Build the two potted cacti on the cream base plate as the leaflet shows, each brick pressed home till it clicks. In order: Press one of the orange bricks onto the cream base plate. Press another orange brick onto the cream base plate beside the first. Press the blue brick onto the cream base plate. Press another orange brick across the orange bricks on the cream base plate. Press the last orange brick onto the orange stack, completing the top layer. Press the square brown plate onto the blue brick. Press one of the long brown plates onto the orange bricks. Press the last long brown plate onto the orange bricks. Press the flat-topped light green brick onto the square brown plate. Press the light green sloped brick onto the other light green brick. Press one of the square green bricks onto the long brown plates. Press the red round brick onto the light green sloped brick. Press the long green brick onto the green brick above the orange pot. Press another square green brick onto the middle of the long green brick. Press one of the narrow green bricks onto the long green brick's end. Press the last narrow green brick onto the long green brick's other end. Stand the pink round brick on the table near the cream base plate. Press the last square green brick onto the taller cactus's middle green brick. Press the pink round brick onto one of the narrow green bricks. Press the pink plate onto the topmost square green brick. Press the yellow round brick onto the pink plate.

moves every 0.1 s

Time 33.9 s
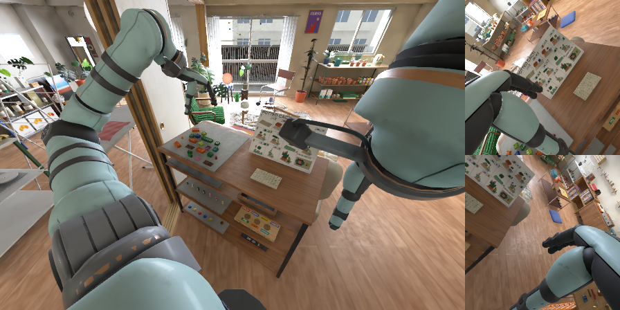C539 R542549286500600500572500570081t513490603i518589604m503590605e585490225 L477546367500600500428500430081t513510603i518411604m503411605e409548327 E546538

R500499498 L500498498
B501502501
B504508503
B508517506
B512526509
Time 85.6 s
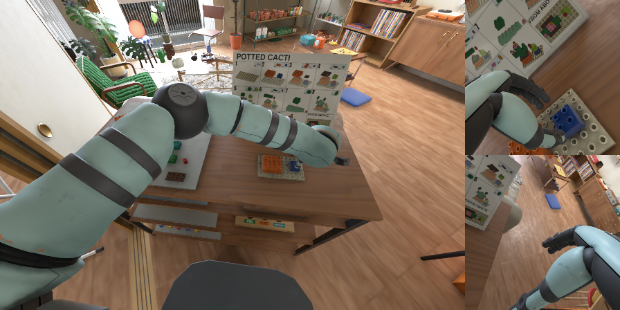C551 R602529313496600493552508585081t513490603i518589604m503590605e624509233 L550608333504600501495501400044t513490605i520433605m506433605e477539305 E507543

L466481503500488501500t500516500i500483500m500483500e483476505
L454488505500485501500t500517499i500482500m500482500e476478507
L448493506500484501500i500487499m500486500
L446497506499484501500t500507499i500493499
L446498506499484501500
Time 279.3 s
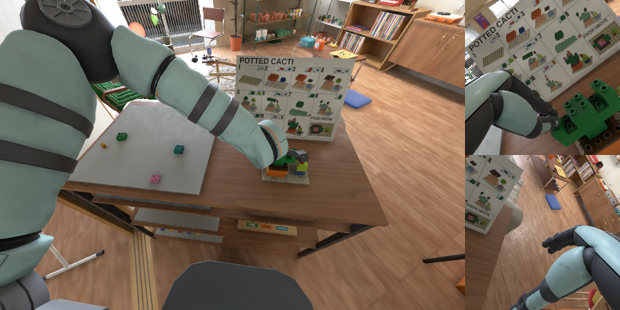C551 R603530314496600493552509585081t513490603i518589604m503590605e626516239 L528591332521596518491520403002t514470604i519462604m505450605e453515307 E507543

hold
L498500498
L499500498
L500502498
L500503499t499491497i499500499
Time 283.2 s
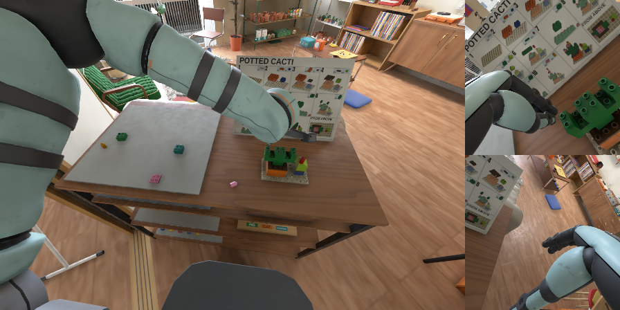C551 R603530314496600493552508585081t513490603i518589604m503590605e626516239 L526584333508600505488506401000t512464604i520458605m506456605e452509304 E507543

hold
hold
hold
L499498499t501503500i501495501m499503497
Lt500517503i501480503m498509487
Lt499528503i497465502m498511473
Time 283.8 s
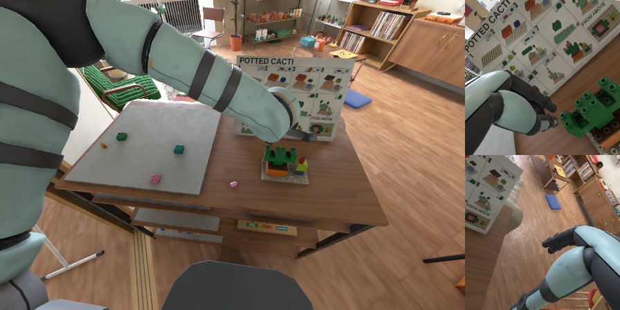C551 R603530314496600493552508585081t513490603i518589604m503590605e626516239 L526584333508600505488506401005t513472606i521448608m505462597e452508304 E507543

Lt500536500i495463499m499506465
Lt501531497i493475497m500500473
Lt501522496i495485496m502498486
Li496490497
Lm501499497
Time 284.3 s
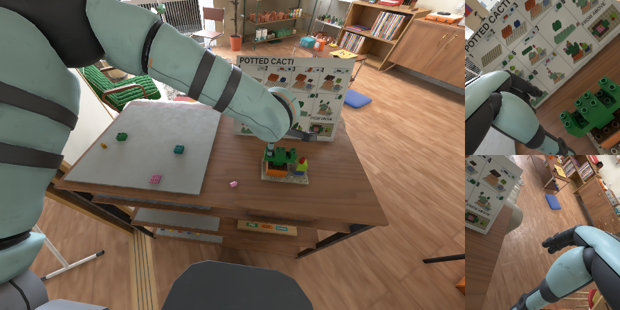C551 R603530314496600493552508585081t513490603i518589604m503590605e626516239 L526584333508600505488506401056t513509604i513415605m505465565e452508304 E507543

Lm500499497
hold
hold
Li500499500
Le497509505
Le492516509
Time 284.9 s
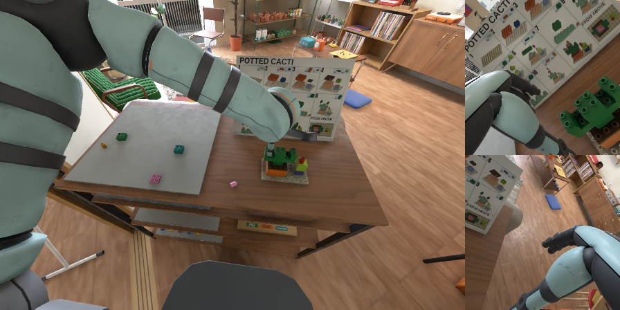C551 R603530314496600493552508585081t513490603i518589604m503590605e626516239 L526584333508600505488506401060t513510603i513412604m505464563e451510305 E507543

L497501498500498502500t500491501i500505501e498514507
L493505495500495506500t500486501i500510501
L491507493501494510500t500485501i500512501
L490508492500493511500t500488500i500509500
L489509492500492511500t500488500i500509499
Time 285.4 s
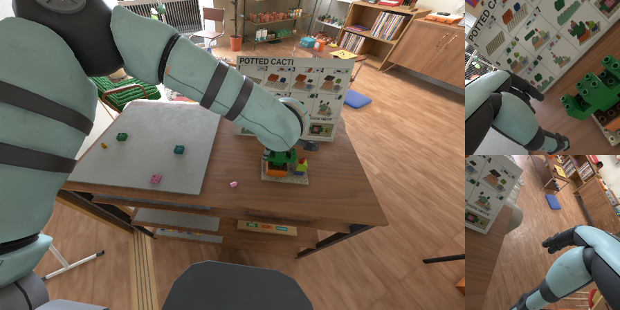C551 R603530314496600493552508585081t513490603i518589604m503590605e626516239 L521589330492600504498504400036t513494605i513425606m505464563e456511305 E507543

L489509493500492512500t500488500i500510500
L489509494499493511500t500495500i500510500
L489509493498493511500t500498500i500505500
L489509493498492511500t500499500i500505500
L489508493498492511500t500497500
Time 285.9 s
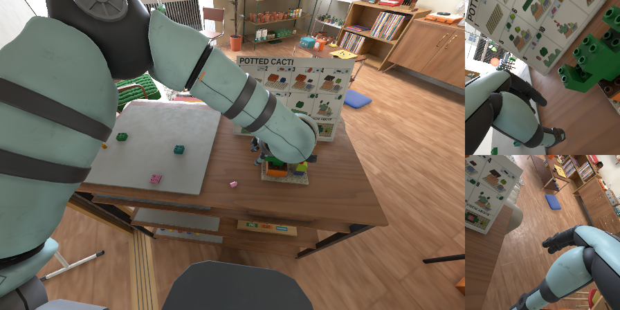C551 R603530314496600493552508585081t513490603i518589604m503590605e626516239 L515595327471596499512503401023t513486605i513436606m505464562e467511302 E507543

L489508493498493511500t500499500
L489509493498493511500t500494499i500508499m500500498
L489510493498492511500t500499500i500501500m500499500
L489510494497492511500t500499500
L490510494496493510500
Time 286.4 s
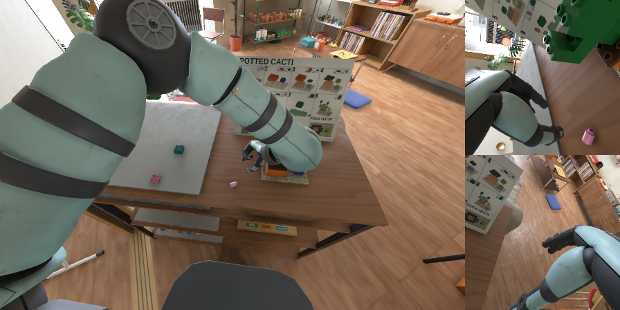C551 R603530314496600493552508585081t513490603i518589604m503590605e626516239 L509600323452587489526501403019t513483605i513439606m505463562e476514299 E507543

L490510494496493510500e513515499
L490511495496492510500e510521503
L491512495496493510500e509523503
L492513496496493510500e511525502
L494515497496493510500e510529502
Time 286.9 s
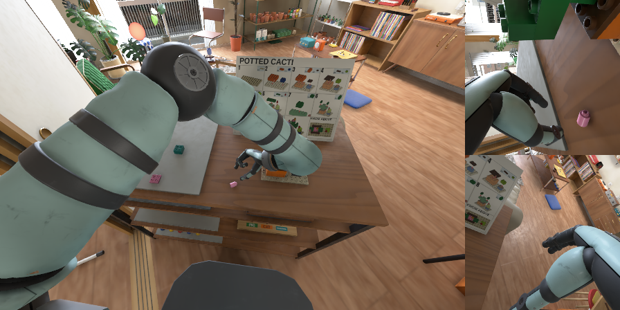C551 R603530314496600493552508585081t513490603i518589604m503590605e626516239 L504608320439575474539500408019t513483605i513438606m505463562e482524299 E507543

L497512498496494508500e509526501
L498505499e506514500
Le500505501
hold
hold
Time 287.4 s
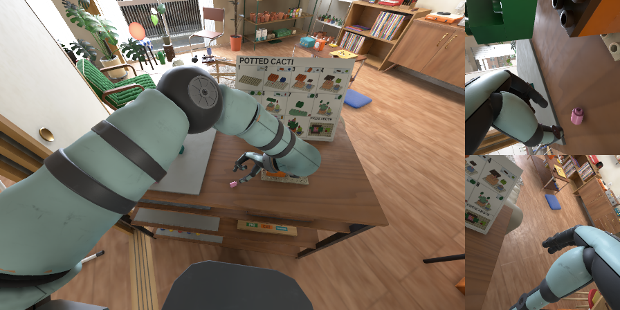C551 R603530314496600493552508585081t513490603i518589604m503590605e626516239 L503610320436571469543500410019t513483605i513438606m505463562e484531300 E507543

L497505498t500498500i500503500
L495511497t500493499i500507499m500500499
L494512497t500498500i500503500m501500500
L494512497i499500500
L494512496i500498500m500500501
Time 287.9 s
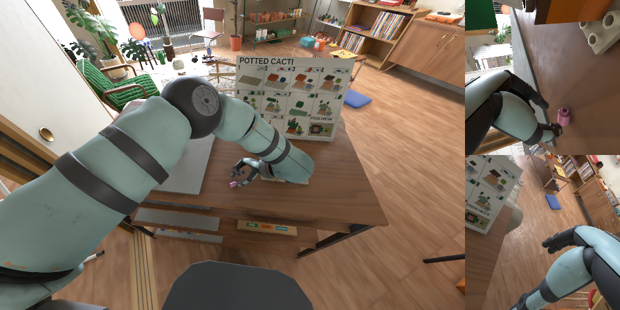C551 R603530314496600493552509585081t513490603i518589604m503590605e626516239 L501617319436571469543500410015t513480604i513442605m506463562e484534301 E507543

L494511496
L495509497t500501500
L496506498
L498503499
L499500499
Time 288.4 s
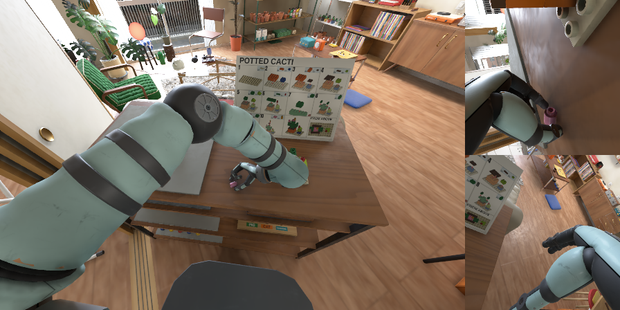C551 R603530314496600493552508585081t513490603i518589604m503590605e626516239 L500621318436571469543500410016t513481605i513441605m505463562e484537301 E507543

hold
hold
Lt500495500i500504500
hold
Lt500495500i500504500
Lt500495500i500505500
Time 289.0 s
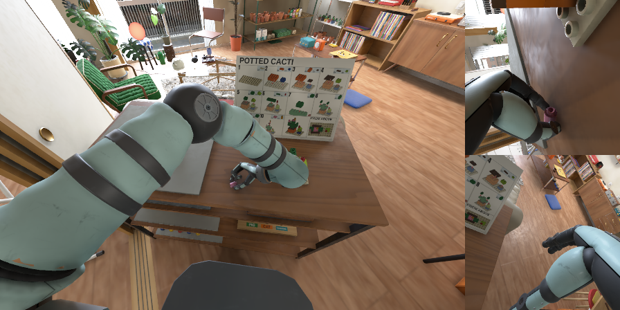C551 R603530314496600493552508585081t513490603i518589604m503590605e626516239 L500621318436571469543500410009t513476605i513445605m505463562e484537301 E507543

Lt500496500
Lt500496500i500505500
Lt500495500i500505500
Lt500497499i500503499
Lt501493498i501507498m500500498
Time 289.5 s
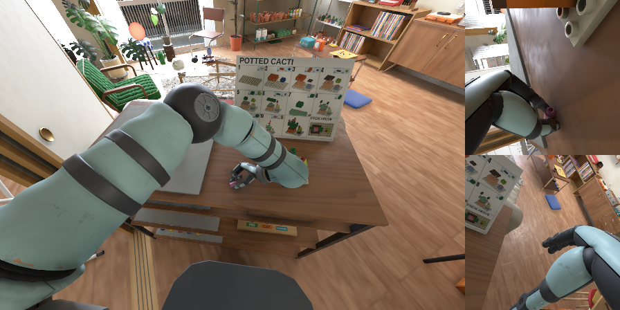C551 R603530314496600493552508585081t513490603i518589604m503590605e626516239 L500621318436571469543500410005t513473605i513448606m505463562e484537301 E507543

Lt501489496i502511496m500500497
L499497499i502510496
L499493499t501489496i502512496m500500497
L498488499502501497500m500500497
L497481499505503491500
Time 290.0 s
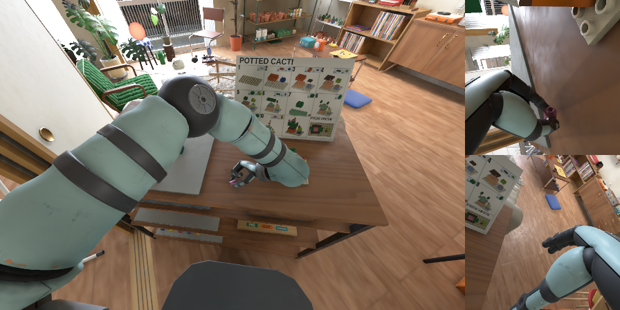C551 R603530314496600493552509585081t513490603i518589604m503590605e626516239 L499617318439574472542500409004t513472604i513449605m505463558e482534302 E507543

L497480499506505486500
L497484499506506484500m500500497e472480510
L497488500506506484500
L497490502505506484500
L497492502505506484500m500500498
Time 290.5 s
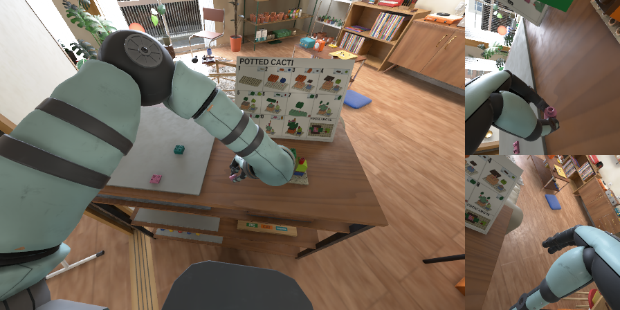C551 R603530314496600493552509585081t513490603i518589604m503590605e627516239 L499611319462592488530500405004t513472604i513449605m505463555e468523306 E507543

L496493502505505484500
L496494503504505484500
L496495503504506484500
L496496504504506483500
L496497504503506483500
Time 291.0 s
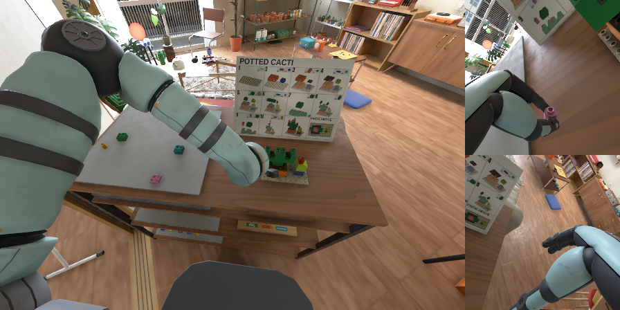C551 R603530314496600493552509585081t513490603i518589604m503590605e627516239 L499609322492600498520500402004t513472604i513449605m505463554e450521310 E507543

L496498504503506484500
L496499504502506483500
L496500504502506483500
L495501504502506483500
L495502504501506483500
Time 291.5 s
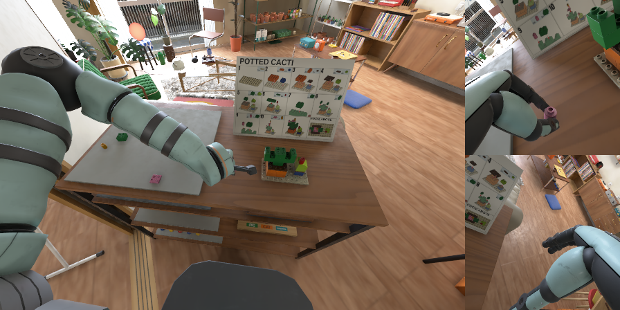C551 R603530314496600493552509585081t513490603i518589604m503590605e627516239 L498610325523597501508499400004t513472604i513449605m505463554e429528311 E507543

L496503504501506482500
L497504503501506482500
L496505503500506482500
L497507503500506483500e463533488
L497508503500506483500e465537485
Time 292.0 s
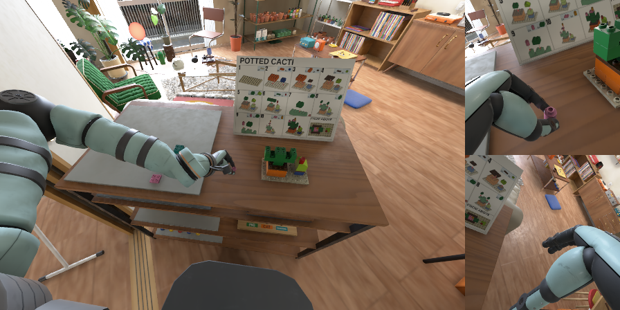C551 R603530314496600493552509585081t513490603i518589604m503590605e627516239 L498612327553585497496499400004t513472604i513449605m505463554e409542306 E507543

L497511503499505482500e469537483
L497516502499506482500e474540481
L497517500499505486500
L498511499
L499506500500500498500
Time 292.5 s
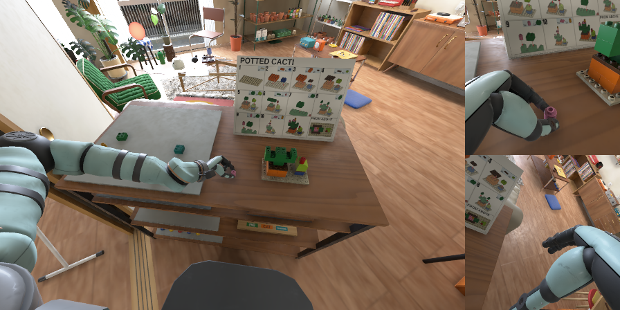C551 R603530314496600493552508585081t513490603i518589604m503590605e627516239 L498619327570571491488499401004t513472604i513449605m505463554e398558298 E507543

L500503500
L500501499
hold
hold
hold
Lt501494499i501506499
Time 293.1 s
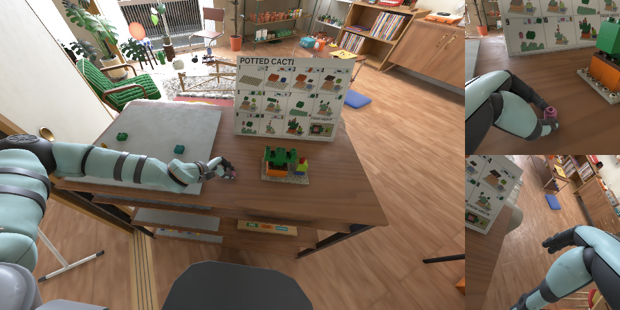C551 R603530314496600493552508585081t513490603i518589604m503590605e627516239 L498620328570571491488500401004t513472604i513449605m505463554e397560298 E507543

Lt500499500i500501500
Lt500501500i500499500
Lt500502500i500499500
Lt500502499i500498499
Lt500503500i500497500
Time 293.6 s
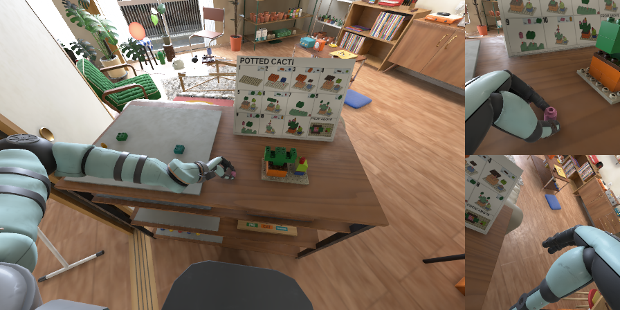C551 R603530314496600493552508585081t513490603i518589604m503590605e627516239 L498620328570571491488499401007t513475604i513447605m505463554e397560298 E507543

Lt500508500i500492500m500500502
Lm500502504
Lm500501506
Lm500500506
Li499499500m500499505
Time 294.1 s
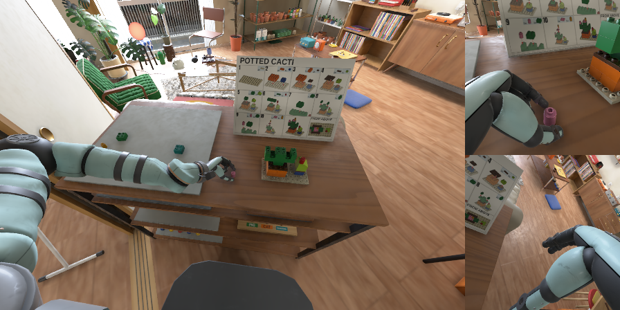C551 R603530314496600493552508585081t513490603i518589604m503590605e627516239 L498620328570571491488499401018t513482604i513439606m505464560e397560298 E507543

hold
hold
hold
L498495499
L496490499
L494485500
